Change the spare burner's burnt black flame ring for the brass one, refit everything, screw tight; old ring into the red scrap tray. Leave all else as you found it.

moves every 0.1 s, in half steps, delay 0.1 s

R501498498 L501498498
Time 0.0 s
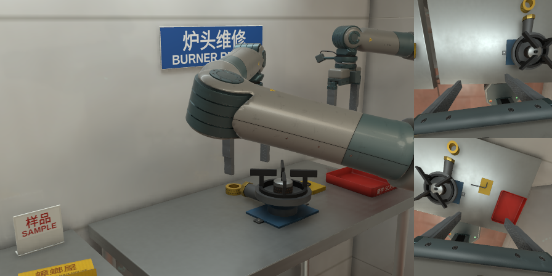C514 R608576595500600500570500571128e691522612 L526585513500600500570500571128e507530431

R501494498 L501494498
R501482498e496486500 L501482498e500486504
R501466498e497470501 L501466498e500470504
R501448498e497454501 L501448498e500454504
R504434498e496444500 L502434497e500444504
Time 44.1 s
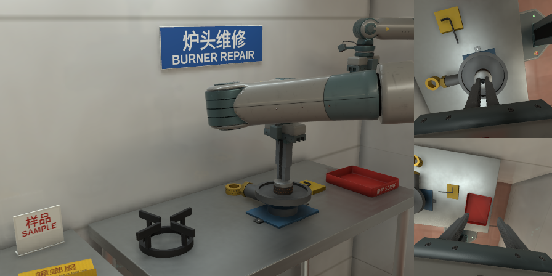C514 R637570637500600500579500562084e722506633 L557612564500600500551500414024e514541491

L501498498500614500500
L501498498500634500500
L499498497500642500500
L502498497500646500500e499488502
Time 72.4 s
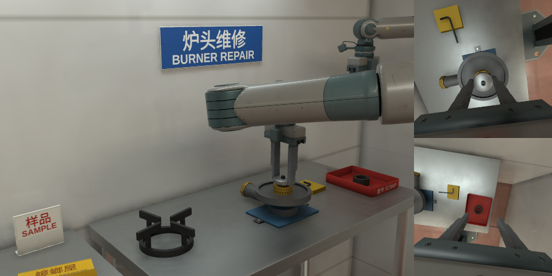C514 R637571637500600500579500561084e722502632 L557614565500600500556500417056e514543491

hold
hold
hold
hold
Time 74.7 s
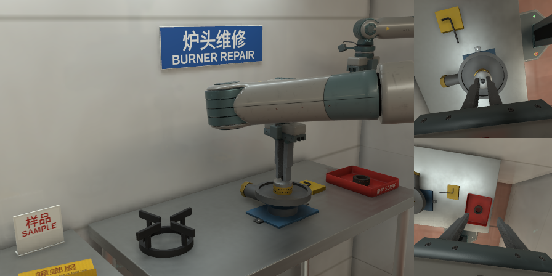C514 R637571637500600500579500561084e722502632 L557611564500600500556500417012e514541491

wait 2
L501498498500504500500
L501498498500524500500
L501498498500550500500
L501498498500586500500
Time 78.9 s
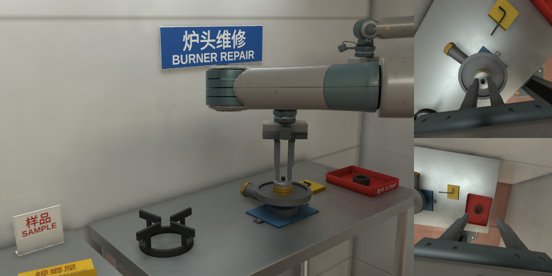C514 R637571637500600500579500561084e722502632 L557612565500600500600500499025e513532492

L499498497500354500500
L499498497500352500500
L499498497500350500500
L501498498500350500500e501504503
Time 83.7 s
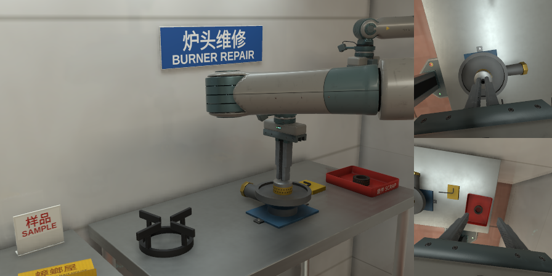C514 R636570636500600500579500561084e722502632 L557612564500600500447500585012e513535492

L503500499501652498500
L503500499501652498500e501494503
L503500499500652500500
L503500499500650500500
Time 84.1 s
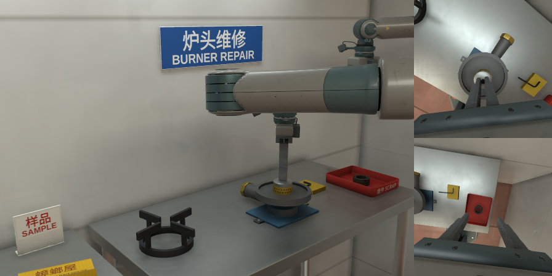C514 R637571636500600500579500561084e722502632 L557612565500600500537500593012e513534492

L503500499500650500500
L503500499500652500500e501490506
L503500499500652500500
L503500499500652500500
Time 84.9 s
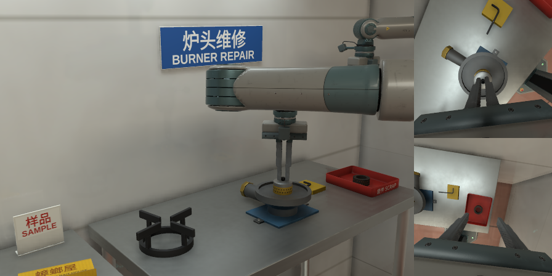C514 R637571636500600500579500561084e722503632 L557612565500600500596500473012e513532493

hold
hold
hold
L501500498500476500512
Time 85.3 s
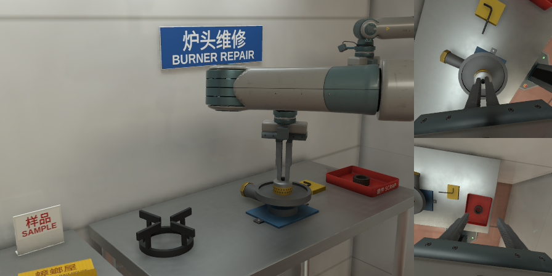C514 R637571636500600500579500561084e722503632 L557612565500600500595500470012e513532493

L501500498500450500500
L501498498500412500500
L499498497500382500500
L500498496500364500500
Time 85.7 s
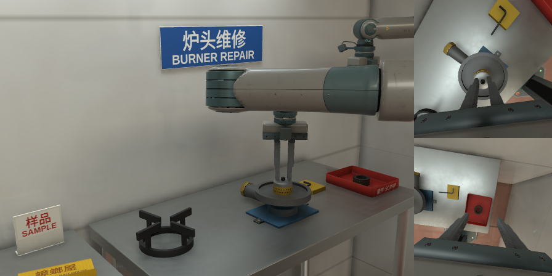C514 R637571637500600500579500561084e722503632 L557612565500600500600500508024e513533493

L500498496500354500500e500506500
L501498498500350500500
L501498498500350500500
L501498498500350500500
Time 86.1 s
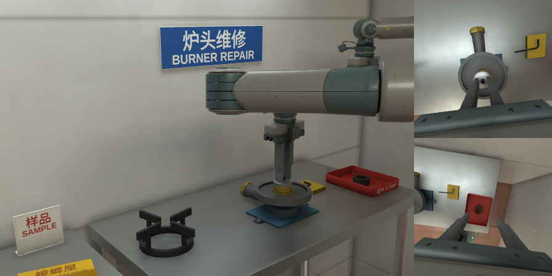C514 R637571636500600500579500561084e722503632 L557612565500600500570500571024e513533492

L501500498500350500500e500508500
L499498497502348501500
L499498497502348501500
L501498498500348500500
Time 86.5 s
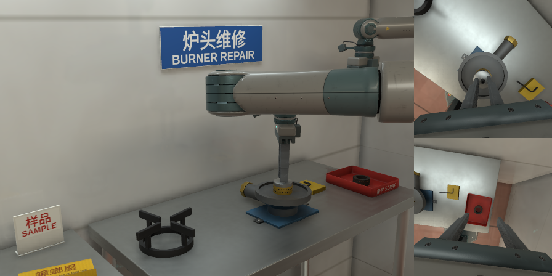C514 R637571637500600500579500561084e722503632 L557612565500600500495500600024e513535492

L501498498500350500500e500508500
L501498498500350500500
L501498498500350500500
L501500498500348500500
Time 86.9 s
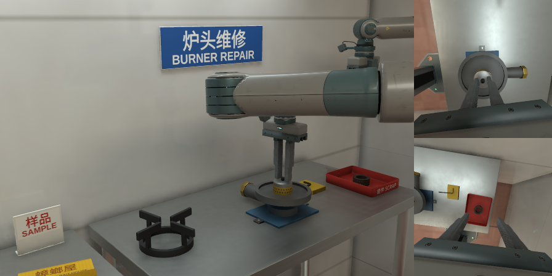C514 R637571637500600500579500561084e722503632 L557612565500600500423500564024e513536492

L501500498500348500500e500508500
L499500497500348500500
L499498497500350500500
L501498498500350500500
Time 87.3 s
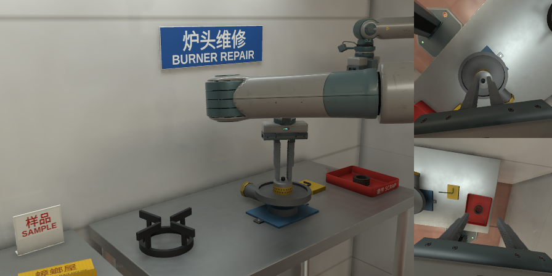C514 R637571637500600500579500561084e722503632 L557612565500600500401500485024e513537492

L501498498499350502500
L502498497499348502500e502510504
L501498498500348500500
L501498498502348501500
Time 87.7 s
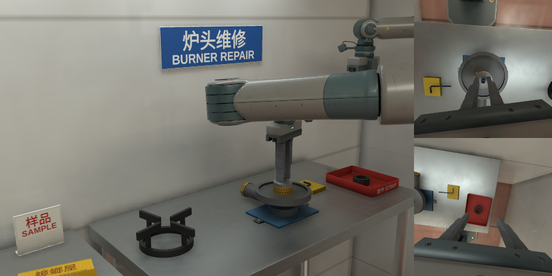C514 R637571637500600500579500561084e722503632 L557612565500600500453500412024e514539492

L499498497500350500500e502510501
L499498497500350500500
L499500497500356500500
L501500498500394500500
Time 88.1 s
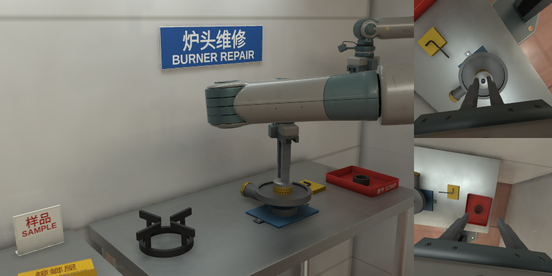C514 R637571637500600500579500561084e722503632 L557612565500600500533500406024e514541491

hold
hold
hold
hold
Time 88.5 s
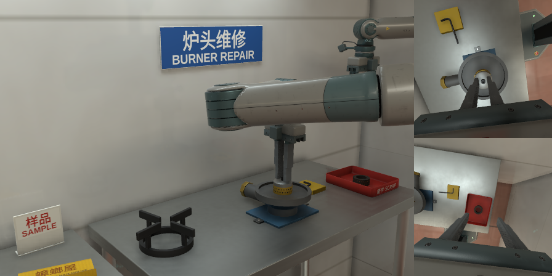C514 R637571637500600500579500561084e722503632 L557612565500600500556500417024e514542491

hold
L501498498500522500476
L501498498500550500500
L499498497500588500500e501490506
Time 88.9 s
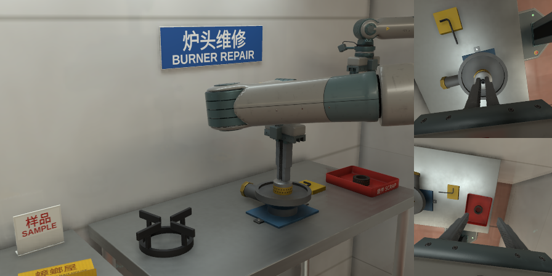C514 R637571636500600500579500561084e722503632 L557612565501600500552500414012e514542491

L499498497500618500500
L499498497502636501500
L498498499502646501500
L500498500500650500500e500484504
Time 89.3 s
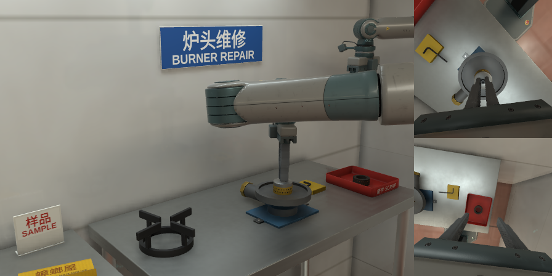C514 R637571637500600500579500561084e722503632 L557612564500600500491500400012e514541491

L500498500500650500500
L500498500502650501500
L500498500502650501500
L500498500500652500500
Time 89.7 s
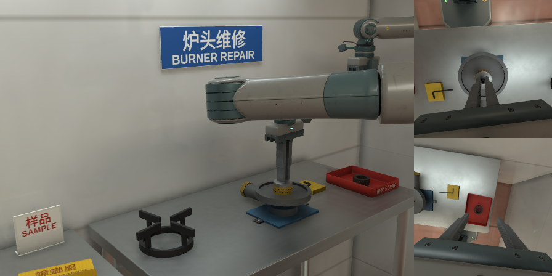C514 R637571636500600500579500561084e722503632 L557612564500600499415500447012e514538492

L500498500500652500500
L500498500501652498500e501490503
L502498501501650498500
L502498501501650498500
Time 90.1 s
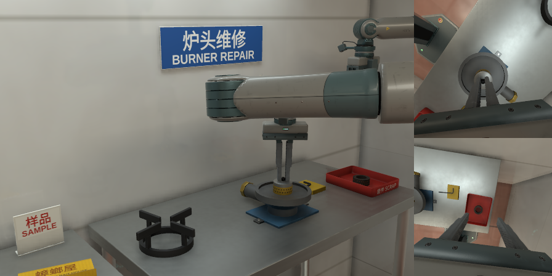C514 R636570636500600500579500561084e722503632 L557612564500600499402500518012e513537492

L502498501501650498500
L502498501501652498500
L502498501501652498500e501492503
L503498499501652498500
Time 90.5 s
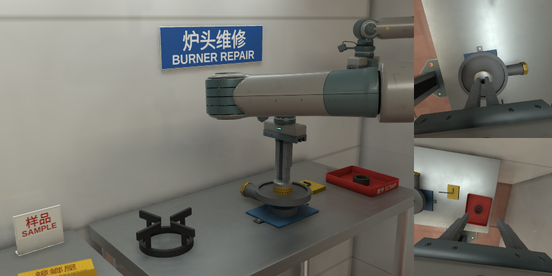C514 R636571636500600500579500561084e722503632 L557612564500600500447500585012e513536492

L503498499500652500500
L503498499500652500500
L503498499500650500500e501488506
L503498499500650500500
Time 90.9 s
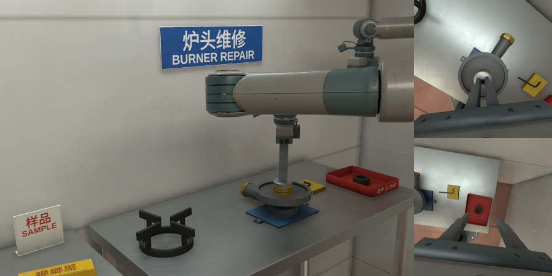C514 R636571637500600500579500561084e722503632 L557612564500600500527500596012e513535492

L503498499500650500500
L503498499500652500500
L503498499500652500500
L501498498500652500500e501492503
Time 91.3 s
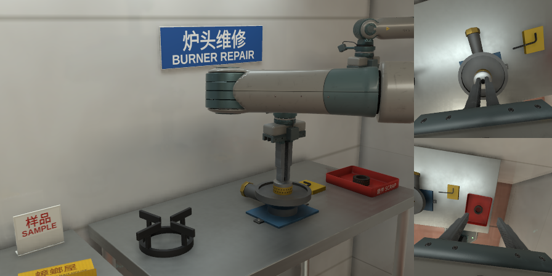C514 R637571636500600500579500561084e722503632 L557612565500600500589500545012e513533492

L501498498500644500500
L501498498500604500500
L501498498500560500500
hold
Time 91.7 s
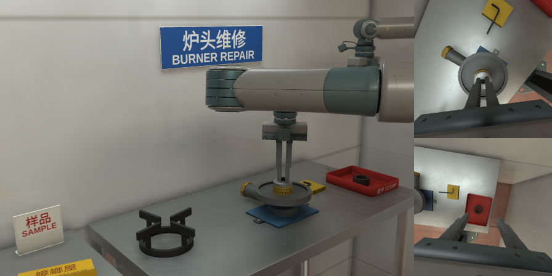C514 R637571637500600500579500561084e722503632 L557612565500600500597500476012e513532492

hold
hold
hold
L501498498500476500512
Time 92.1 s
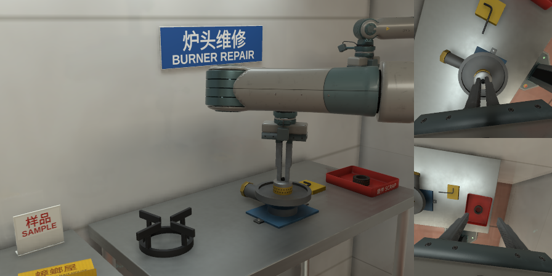C514 R637571637500600500579500561084e722503632 L557612565500600500595500470012e513532492

L501498498500450500500
L501498498500412500500
L499498497500382500500
L499498497500364500500e500506500
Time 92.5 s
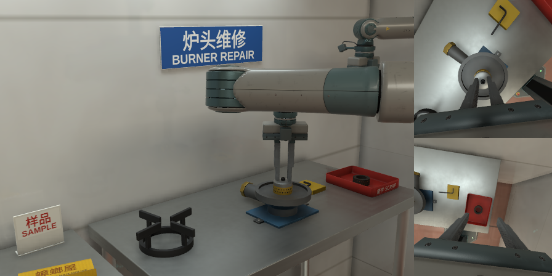C514 R637571637500600500579500561084e722503632 L557612565500600500600500508024e513533493

L499498497500354500500
L499498497500350500500
L502500497500350500500
L501498498500350500500e500508500
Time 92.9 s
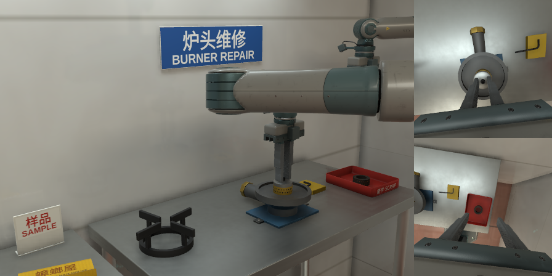C514 R637571637500600500579500561084e722503632 L557612565500600500570500571024e513533492

L501498498500350500500
L501498498502348501500
L501498498502348501500e500506500
L501498498502348501500
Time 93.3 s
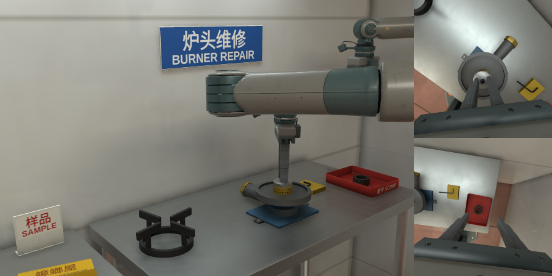C514 R637571637500600500579500561084e722502632 L557612565500600500485500599024e513535492

L499498497500350500500
L500498496500350500500
L500498496500350500500e500506500
L501498498500348500500
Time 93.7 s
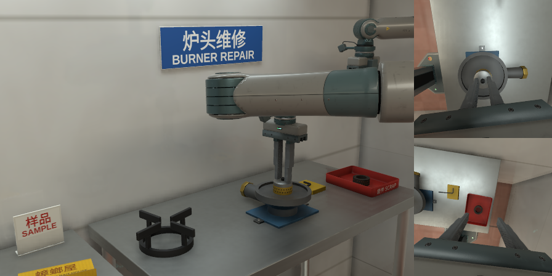C514 R637571637500600500579500561084e722503632 L557612565500600500423500564024e513536492

L501498498500348500500
L501498498502348501500
L501500498502350501500
L501498498502350501500e502512501
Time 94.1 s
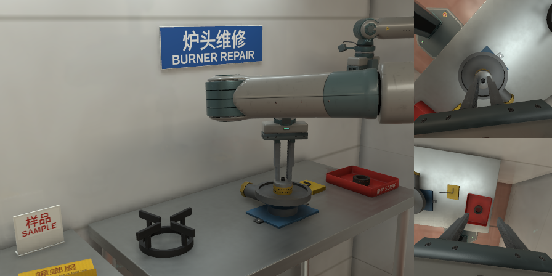C514 R637571637500600500579500561084e722503632 L557612565500600500403500475024e513538492

L501498498500350500500
L501498498500348500500
L501500498500348500500e500506500
L501498498500348500500
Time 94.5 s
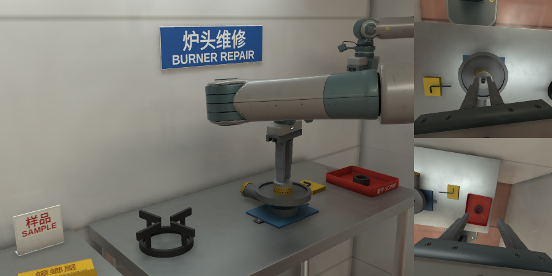C514 R637571637500600500579500561084e722503632 L557612565500600500453500412024e514540492

L499498497500350500500
L501498498500350500500
L499498497500356500500
L499498497500394500500
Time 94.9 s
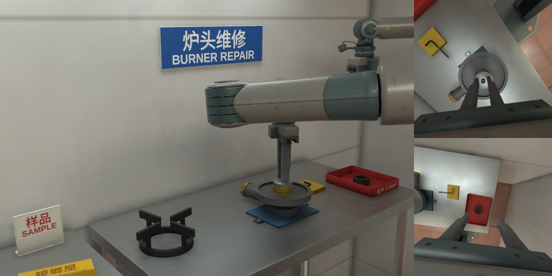C514 R637571637500600500579500561084e722503632 L557612565500600500523500403024e514540491

hold
L501498498
hold
hold
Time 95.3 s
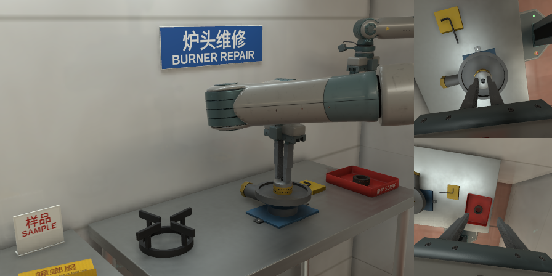C514 R637571637500600500579500561084e722503632 L557612565500600500556500417024e514542491

hold
L501500498500522500476
L501500498500550500500
L501498498500588500500e501492506
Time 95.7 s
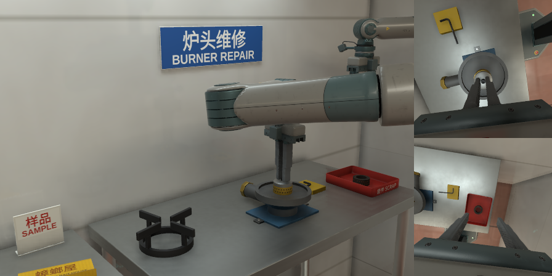C514 R637571636500600500579500561084e722503632 L557612564500600500548500412012e514542491

L501498498500618500500
L501498498500636500500
L500498500500646500500e502486508
L500498500502650501500
